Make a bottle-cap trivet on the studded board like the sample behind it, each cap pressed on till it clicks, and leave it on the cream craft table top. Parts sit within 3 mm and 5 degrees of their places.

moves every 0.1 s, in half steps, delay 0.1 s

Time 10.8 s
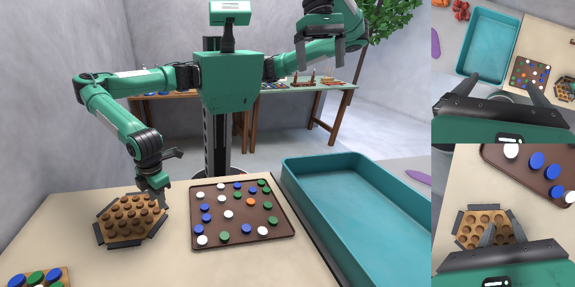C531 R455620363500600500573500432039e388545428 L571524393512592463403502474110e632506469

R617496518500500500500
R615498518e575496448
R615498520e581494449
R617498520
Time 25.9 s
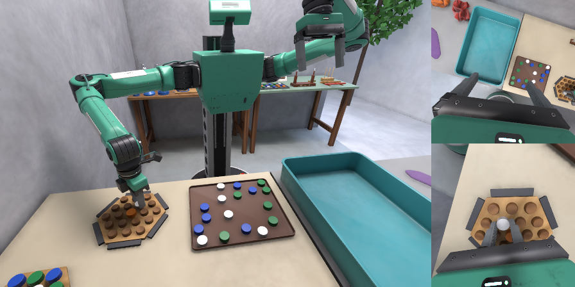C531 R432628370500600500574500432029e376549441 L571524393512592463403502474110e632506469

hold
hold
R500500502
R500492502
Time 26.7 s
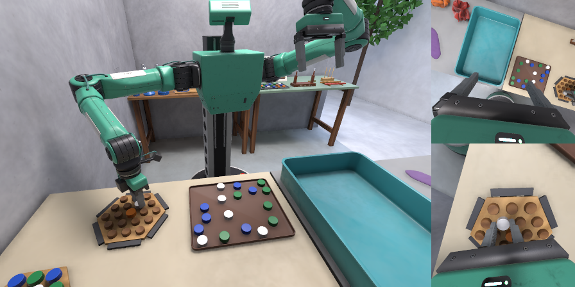C531 R432628370500600500573500432029e376549441 L571524393512592463404502474110e632506469

hold
hold
hold
R502500502
R502504502500500500510
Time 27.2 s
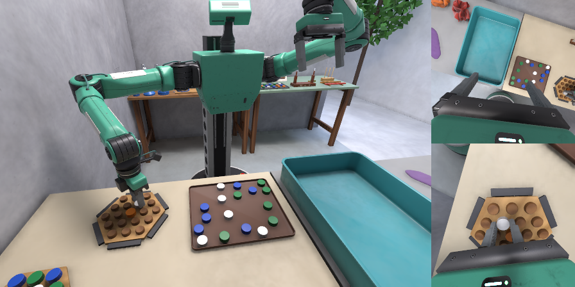C531 R432628370500600500574500432029e376549441 L571524393512592463403502474110e632506469

R500502502500500500505
hold
hold
R502496504
R506482503
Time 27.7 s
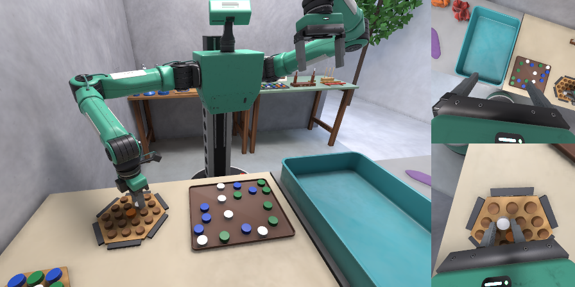C531 R432628370500600500573500432034e376549441 L571524393512592463403502474110e632506469

R517466504500502500505
R543462505500510500500e516484482
R571466508500518502500
R594474510500522502500
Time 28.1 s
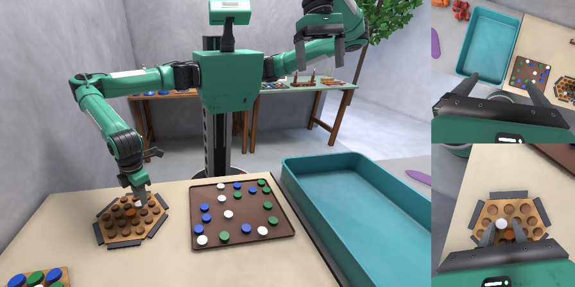C531 R436623371500600500571500430039e377547440 L571524393512592463403502474110e632506469

R608484513500524500500
R614492514500524500500
R614494514500524500500e566494439
R614496514500524500500e570492440
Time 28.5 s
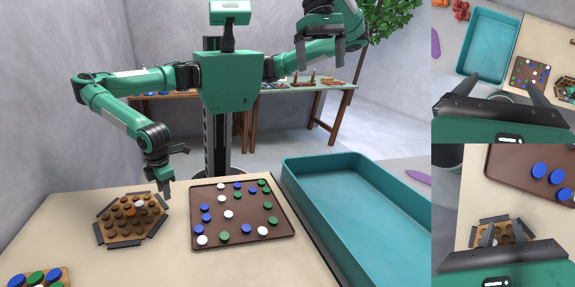C531 R458620373500600500559500419039e387546429 L571524393512592463403502474110e632506469

R614498514500524500500e576494442
R614502514498524500500e579498445
R614502514498524500500e587498446
R604506513500524500500
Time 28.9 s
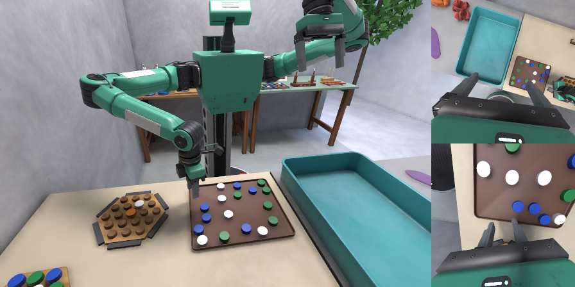C531 R482620375499600500543500410039e402544417 L571524393512592463403502474110e632506469

R588512511500522498500
R565518509500514498500
R541520506
R521518504
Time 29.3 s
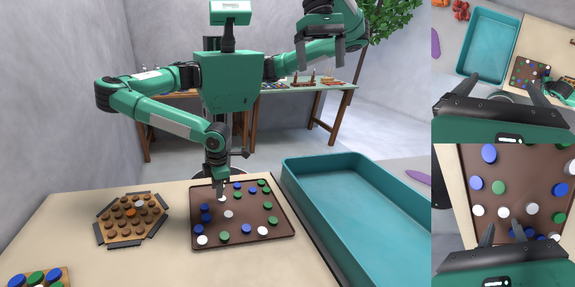C531 R500623376500600500529500404039e416545409 L571524393512592463403502474110e632506469

R506512503
R500506502
hold
hold
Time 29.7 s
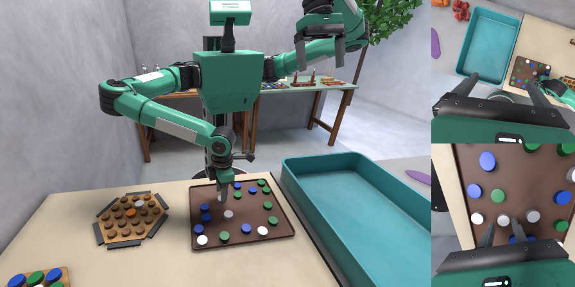C531 R503626377500600500529500404039e419547408 L571524393512592463403502474110e632506469

hold
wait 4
R500506500
R500514500
R500518500
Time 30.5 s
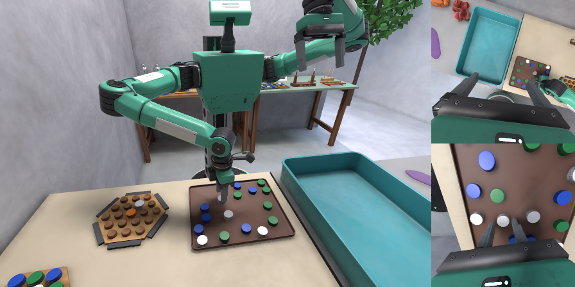C531 R503627376500600500529500404039e419547408 L571524393512592463403502474110e632506469

R500514502
R500508504
hold
hold
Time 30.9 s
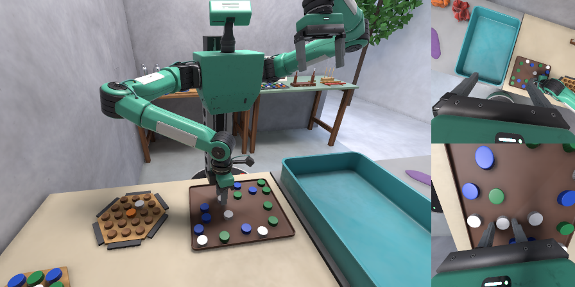C531 R503630376500600500529500404039e419549408 L571524393512592463403502474110e632506469

R500498502500500500461
hold
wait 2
R500494500
R496480500
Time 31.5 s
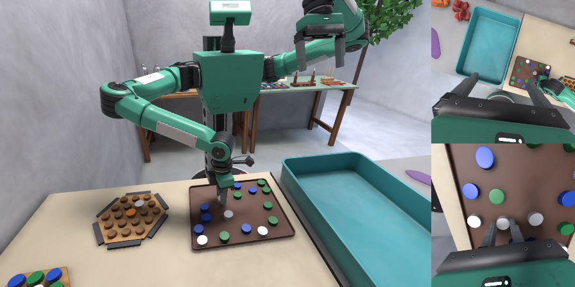C531 R503630376500600500529500404030e419549408 L571524393512592463403502474110e632506469

R488466501498502500500
R464460500498508500500
R435460495500516500500
R411468491502520500500e435482533
